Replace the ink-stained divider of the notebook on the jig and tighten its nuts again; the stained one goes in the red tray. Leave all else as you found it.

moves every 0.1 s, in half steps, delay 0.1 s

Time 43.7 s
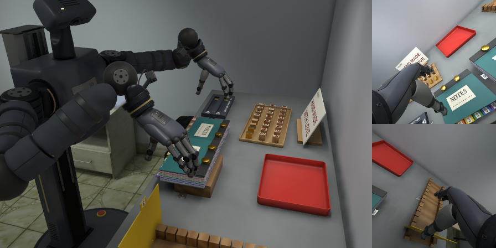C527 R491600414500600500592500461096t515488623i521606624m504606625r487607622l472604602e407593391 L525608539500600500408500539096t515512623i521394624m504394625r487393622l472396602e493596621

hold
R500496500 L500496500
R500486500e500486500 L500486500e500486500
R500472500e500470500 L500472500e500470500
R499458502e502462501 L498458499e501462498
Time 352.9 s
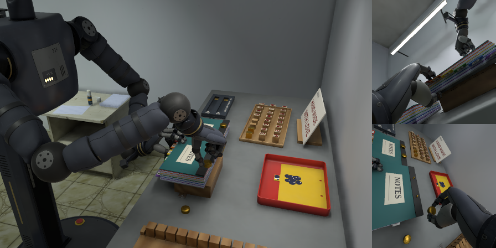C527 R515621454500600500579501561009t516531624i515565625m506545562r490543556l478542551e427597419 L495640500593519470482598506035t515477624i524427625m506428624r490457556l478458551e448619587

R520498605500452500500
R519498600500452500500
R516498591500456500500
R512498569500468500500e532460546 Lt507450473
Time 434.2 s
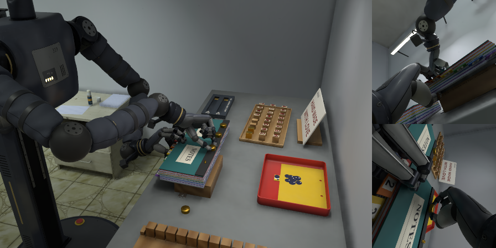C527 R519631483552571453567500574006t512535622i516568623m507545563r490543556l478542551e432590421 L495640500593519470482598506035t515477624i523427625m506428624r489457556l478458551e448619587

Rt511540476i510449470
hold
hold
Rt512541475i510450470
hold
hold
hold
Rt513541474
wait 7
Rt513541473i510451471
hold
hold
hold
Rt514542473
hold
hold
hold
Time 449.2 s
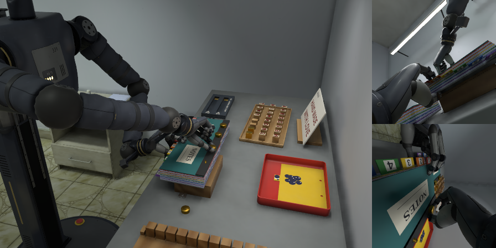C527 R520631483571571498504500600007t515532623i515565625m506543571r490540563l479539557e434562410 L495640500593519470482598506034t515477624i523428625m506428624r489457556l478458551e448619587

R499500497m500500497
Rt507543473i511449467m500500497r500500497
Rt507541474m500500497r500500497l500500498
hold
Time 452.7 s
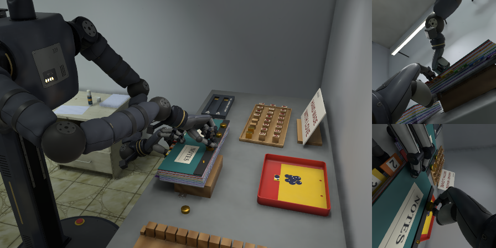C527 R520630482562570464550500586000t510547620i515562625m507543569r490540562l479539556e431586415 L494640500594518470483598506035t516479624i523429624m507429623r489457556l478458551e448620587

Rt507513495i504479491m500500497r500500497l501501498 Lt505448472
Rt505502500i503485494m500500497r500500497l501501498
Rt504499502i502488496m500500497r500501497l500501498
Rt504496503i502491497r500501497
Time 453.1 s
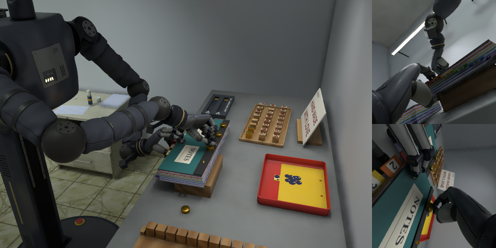C527 R520630482562570464550499586000t512555617i516560624m507544568r490541560l479540555e431586415 L494640500594518470482598506035t516479624i523429624m507429623r489457556l478458551e448620587

Rt504493504i501495498m500500497l500500498
Rt503491504i500497499m500500497r500501498l500501498
Rt503490505i500498500
Rt504490504i500499500m499500500r500501501l500500501 Lm498520493
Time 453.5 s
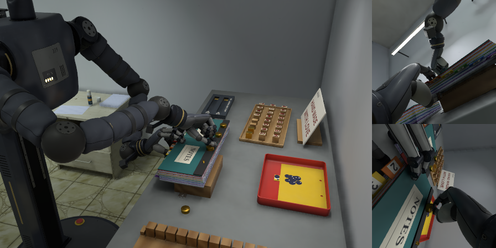C527 R520630482562570465550499587000t511551619i515562624m507545564r490542557l478541552e431586415 L494640500594519470482598506035t516479624i523429624m507429623r489457556l478458551e448619587

Rt505490504i500499500m500500502r500499502l501499502 Li498523493
Ri500499500m500499504r500499504l501499503 Lt506448472
Ri500499500m500499504l501499503
Rt505494503m500500504r500499503
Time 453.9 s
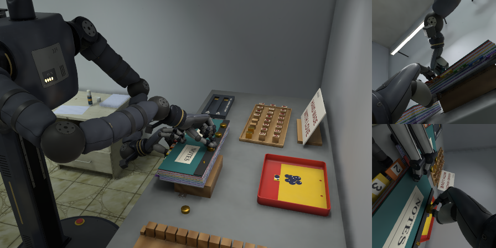C527 R519630483562570465550499587000t510546621i515565626m507544566r490541559l479541554e430586415 L494640500593519470482598506035t515478624i523428625m506428623r489457556l478458551e448619587

Rm500500503r500499503l500499502
Rt506494502m500500503l500499502 Lm500521492
Rt506494502r500500502
Rm500500502
hold
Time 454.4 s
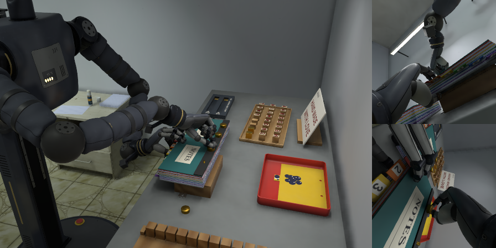C527 R519630483562570465550500587000t509544621i515565626m507543570r490540563l479539557e430586415 L495640500593519470482598506035t515478624i523428625m507428623r489457556l478458551e448619587

Ri501499499r500500501l500500501
hold
Ri500498499
Rt506498502i500495499
Rt506503500i501490498m500500499r500500499l501500499
Rt507509497i503484495m500500497r500500497l501501497
Rt507510497i503483495
Rt507505498i502488496m500500497r500500497
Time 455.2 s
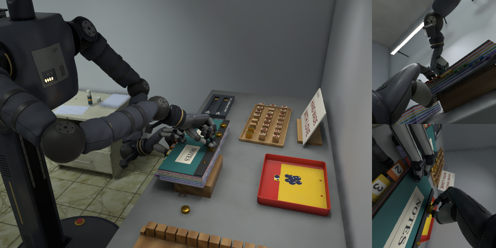C527 R519630483562570465550500587000t510545622i515564625m507543570r490541562l479540556e431586415 L495640500593519470482598506035t515478624i523428625m507428623r489457556l478458551e448619587

Rt506503499i501490497m500500497r500500497l500500498
Rt506501500i501492498m500500497l500500498
Rt506500501i501493499m500500497r500501497l500501498
Rm500500497l500501498
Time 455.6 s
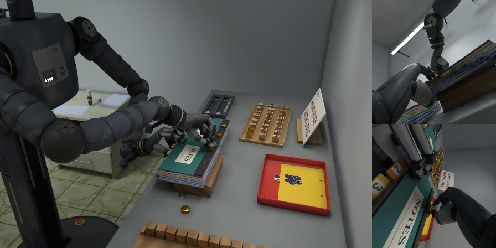C527 R519630483562570465550500587000t510545621i515564625m507544566r490541559l479540554e431586415 L495640500593519470482598506035t515478624i523428625m507428624r489457556l478458551e448619587

Rm500501498
Rt506499501i501495498m500501500r499501500
Rt506498501l500500501
R497508495t504498501i500497499r500500501
R500502494t501500500i500499500r501500500l500500501
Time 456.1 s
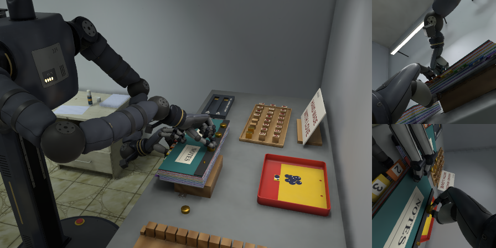C527 R519630483562570465550500587000t509544622i515565625m507545565r490542558l478541552e431586415 L495640500593519470482598506035t515478624i523428625m507428624r489457556l478458551e448619587

R502494494t500498500i500502500m500500499l500500499
R500488494t500496500i500503500r500500499
R499484497t499498500i500501500
R500488506500496500500t500498500i500501500
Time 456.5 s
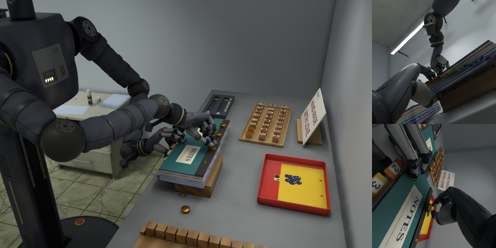C527 R519628482561571465550500587000t510542622i515568625m507545564r491542558l478541552e431585414 L495640500593519470482598506035t515478624i523428625m507428624r489457556l478458551e448619587

R503492511500494500500t502486502i500506500m500499504r500499502l500500502
R502496507t504482502i500507500m500499507r500499504l500499503
R501498503500498500500t504483502i500504500m499499507
Rt503490501i501500500m499500506l501498504
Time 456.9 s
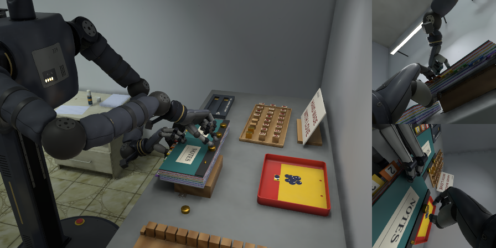C527 R520626484562571467547500588017t513526624i515574626m507543570r491541561l478540554e431584415 L495640500593519470481598506035t515478624i523428625m507428624r489457556l478458551e448619587

Ri500498500r500500502
Rt501498500l501499503
Rt501499500m500500502r500500502
Rr499500502l500500502 Lm498521492
hold
Rr500500502
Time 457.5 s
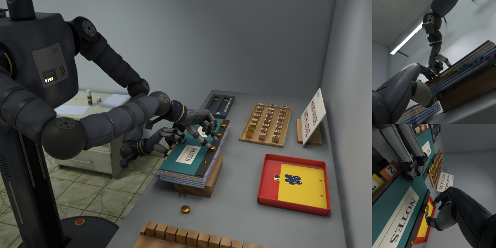C527 R520626484562571467547500588021t515522624i515573626m506543574r490541564l478539559e431584415 L495640499593519470481598506035t515478624i522428625m505428624r489457556l478458551e448619587

Rr500500502
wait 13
R498490487510506516500t500499500i500501500
R496480474521512534500t500498500
R494470458531520547500
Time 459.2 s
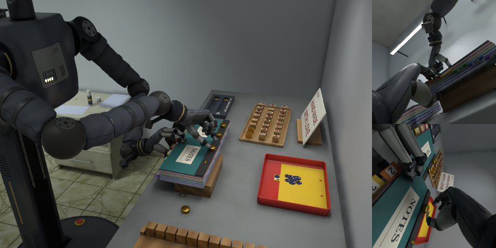C527 R519625482556577468550500587022t515521624i515573626m506543574r490541566l478539559e432580413 L495640499593519470482598506035t515478624i522428625m505428624r489457556l478458551e448619587

R488468446538526554500
R478470428541532550500e481474461
R469480411541540544500e466484448
R464490401535550534500
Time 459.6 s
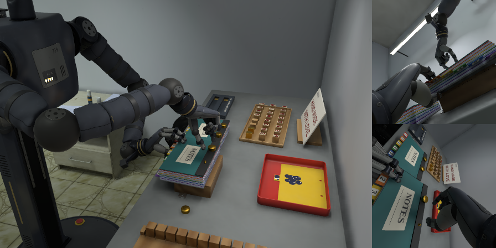C527 R514620469519597486567498574024t515520624i515574626m506543574r490541566l478539559e428574405 L495640499593519470481598506035t515478624i522428625m505428624r489457556l478458551e448619587

R460500400528558525500
R456514405517564514500
R458526412506568506500
R464548428501562503500
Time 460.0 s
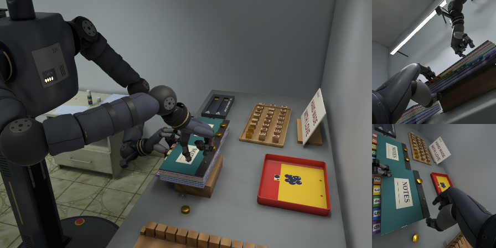C527 R506620451501600500590499543024t515520624i515574626m506543574r490541566l478539559e418575395 L495640499593519470481598506035t515478624i522428625m505428624r489457556l478458551e448619587

R473568445500552500500
R482588465500538500500
R490594478500528500500
R493578487497518501500e495532511
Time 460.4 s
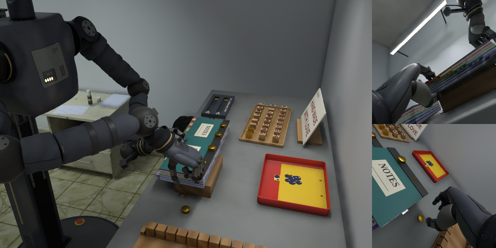C527 R500634438500600501600500505024t515520624i515574626m506543574r490541566l478539559e409582390 L495640499593519470482598506035t515478624i522428625m505428624r489457556l478458551e448619587

R495552494498512499500e498518508
R499524497
hold
hold
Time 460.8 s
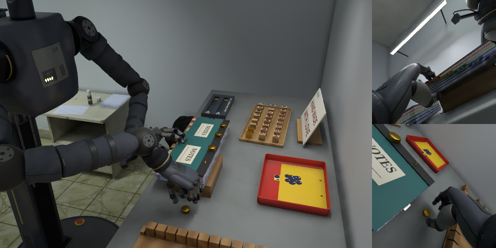C527 R499646436501600500600499495024t515520624i515574626m506543574r490541566l478539559e408587392 L495640499593519470481598506035t515478624i522428625m505428624r489457556l478458551e448619587

hold
hold
R500500500
hold
hold
hold
hold
hold
hold
Lt507449471
hold
hold
Lt507449472
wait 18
R499510502t500501500i500498500
R499520502501500503500t500503500i500497500
R499528504t500505499i500495499m500500499
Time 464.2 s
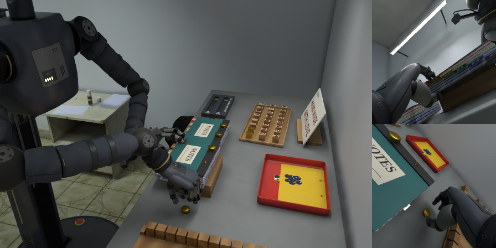C527 R498647437500600500600500496023t515520624i515573626m506543574r490541566l478539559e408588392 L495640499593519470482598506035t515477624i522428625m505428624r489457556l478458551e448619587

R501528503t500503500i500497500m500501500
R499522502t500504499i500495499
R500514500t500500501i499500500m500500501
Rt500505499i500494499m500500499r500500499 Lt506449471
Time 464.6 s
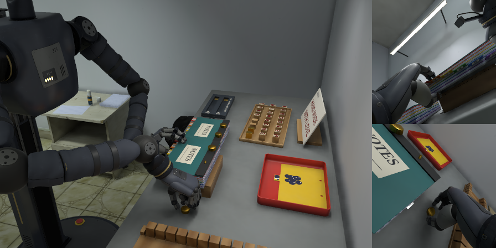C527 R498653437499600500600501496017t515525624i515569625m506544574r490541566l478539559e408591394 L495640499593519470482598506035t515477624i522428625m505428624r489457556l478458551e448619587

Rt500499501i500501501m500499500r500499500 Lt506449471
Rt500503500i500498500m500500501 Lt506449472
Rt500503501i500497501m500500501r500500501
Ri500495500
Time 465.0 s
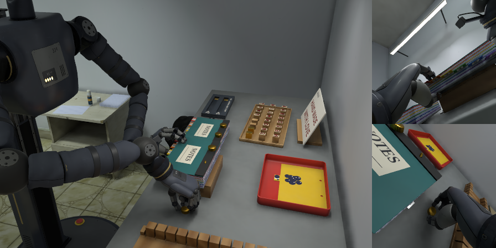C527 R498653437499600500600501496013t515527624i515567625m506543575r490540566l478539559e408591394 L495640499593519470482598506035t514478624i522428625m505428624r489457556l478458551e448619587

Rt500505500i500495500
Rt500504499i500496499m500500499
Rt501509497i501492497m500500497r500500497l501501498
Rt501509497i502491497
Rt501511497i502489497m500500497r500500497l501501497
